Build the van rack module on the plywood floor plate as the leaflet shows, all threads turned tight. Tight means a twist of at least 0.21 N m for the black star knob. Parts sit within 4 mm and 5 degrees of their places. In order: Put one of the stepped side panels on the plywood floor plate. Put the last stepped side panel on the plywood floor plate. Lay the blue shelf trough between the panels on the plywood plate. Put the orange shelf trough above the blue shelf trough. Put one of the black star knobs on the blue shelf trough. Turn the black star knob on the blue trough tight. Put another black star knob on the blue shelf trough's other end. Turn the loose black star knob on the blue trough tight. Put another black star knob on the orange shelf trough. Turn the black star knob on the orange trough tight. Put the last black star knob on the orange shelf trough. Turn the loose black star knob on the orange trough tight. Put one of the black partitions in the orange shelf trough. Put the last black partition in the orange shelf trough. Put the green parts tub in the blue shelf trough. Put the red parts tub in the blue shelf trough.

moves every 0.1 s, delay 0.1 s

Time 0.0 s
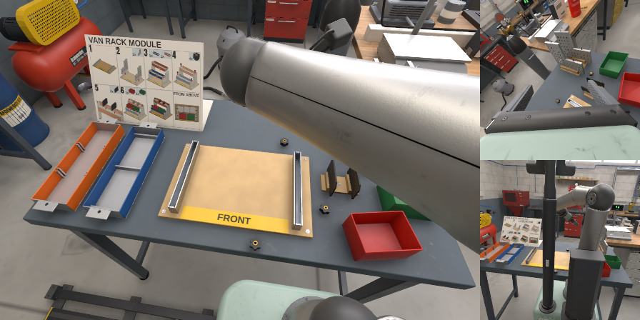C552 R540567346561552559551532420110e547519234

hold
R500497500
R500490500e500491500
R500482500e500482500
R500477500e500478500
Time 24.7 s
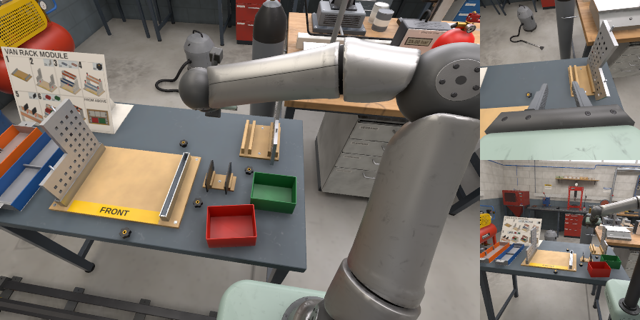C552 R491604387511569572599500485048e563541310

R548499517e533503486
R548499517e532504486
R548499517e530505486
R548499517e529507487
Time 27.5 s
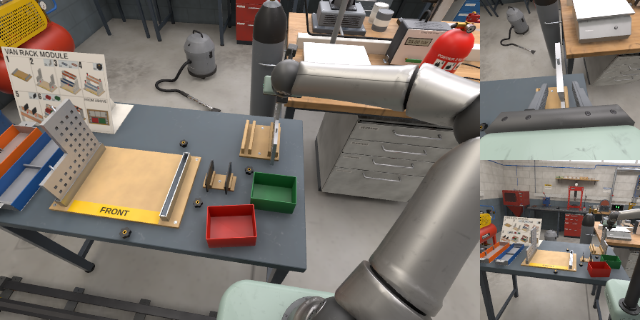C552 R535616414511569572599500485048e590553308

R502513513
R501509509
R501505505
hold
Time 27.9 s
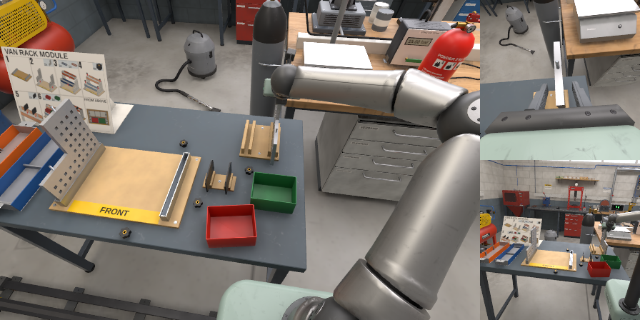C552 R536621419511569572599500485048e589558312

hold
R500499500500500500460
R500499500500500500460
R500500500500500500461
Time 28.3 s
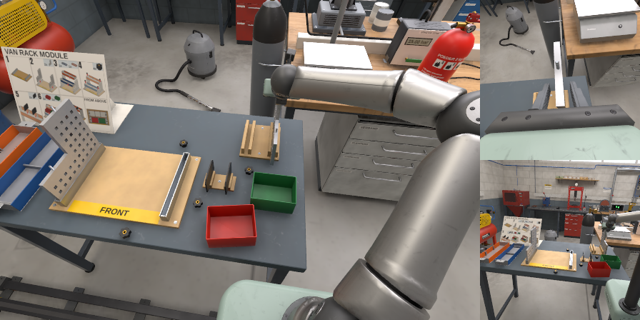C552 R536621419511569572599500485024e589558313

hold
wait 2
R500494500
R500487500
R499475500e500493494
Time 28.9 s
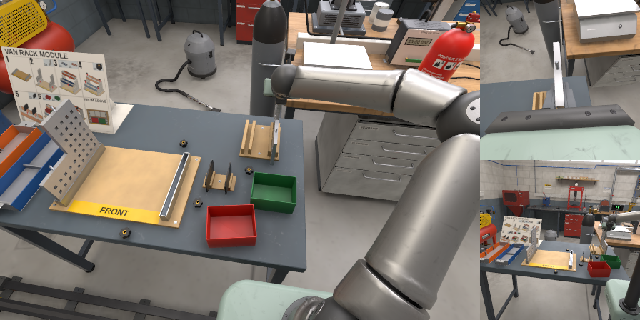C552 R536621419511569572599500485012e589558312

R499467499e499491493
R496466495e496488491
R490469490
R480476482
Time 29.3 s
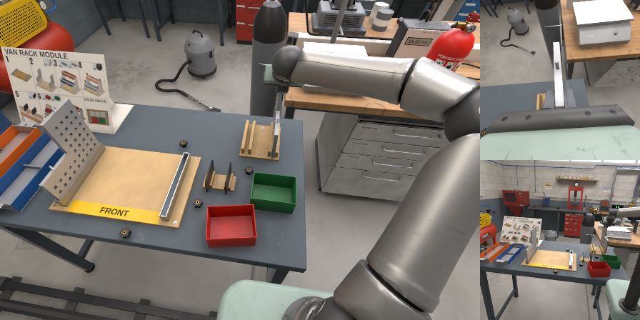C552 R535609418511569571599500485012e588554309

R471483474
R464488467e486483492
R462492464e485485493
R461495464e483485494
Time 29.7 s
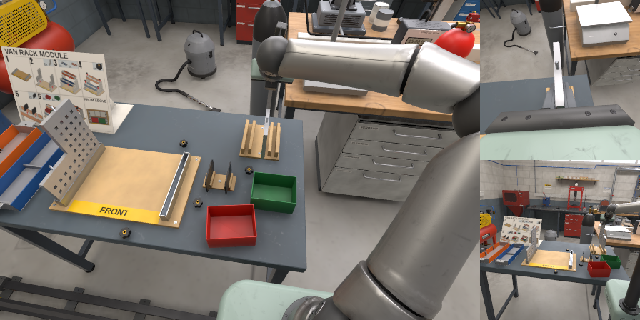C552 R523600407511569572599500485012e583546305

R460496463e480485495
R460497463e478486496
R460497463e477487496
R460497463e476488497
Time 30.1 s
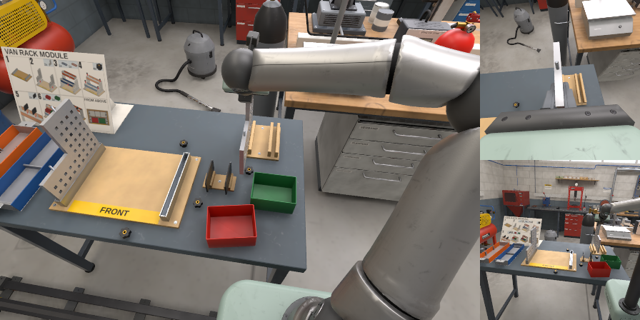C552 R506599391511568572599500485012e575540303

R460497464e474489498
R461498464e473490498
R461498464e472491498
R462498467e471493500
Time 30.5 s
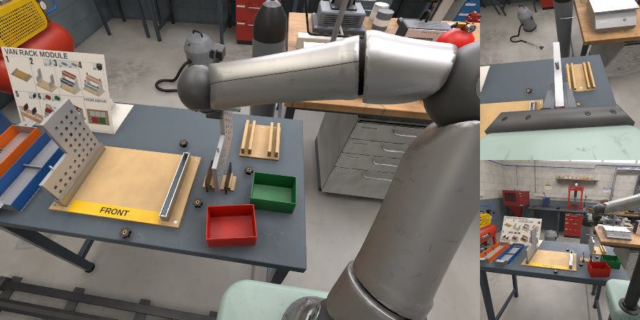C552 R488598375511569572599500485012e563535302

R465499473e472496503
R472500483
R481501491
R490500497
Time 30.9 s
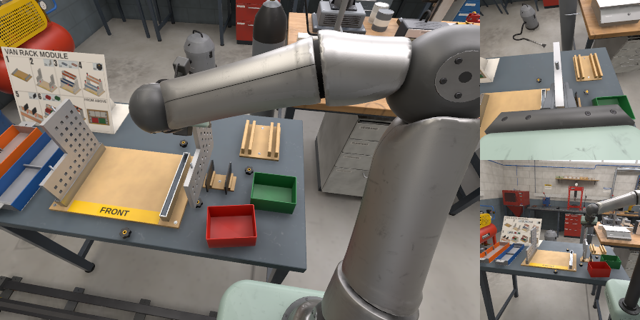C552 R473598364511568572599500485012e551533303

hold
hold
hold
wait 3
R493501500
